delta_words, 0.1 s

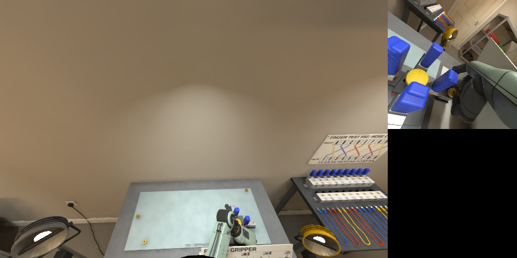R 267 960 236, -3 99 -13, 97 0 -25, 1, tips 9 40 129, 36 68 130, 8 53 89, -13 49 79. Base. Camera 1071, 0 60 80, 100 0 0

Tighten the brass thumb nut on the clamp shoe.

R right 0 close 1t505502499i497497499m500500500r500500499 B500500500
